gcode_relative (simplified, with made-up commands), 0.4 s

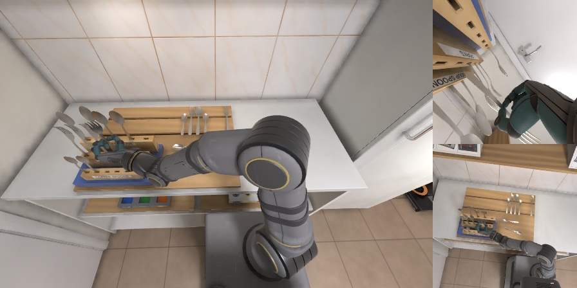R 342 478 205, 86 48 15, -49 87 -1, 0, tips 15 30 90, 16 47 91, 5 37 55. Base. Head -2 53. Camera 13 157 595, 60 -2 -80, -3 -100 0

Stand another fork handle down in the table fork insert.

G91 G1 X7.8 Y4.7 Z1.8 A-2.7 B4.3 C-13.4 S0.0
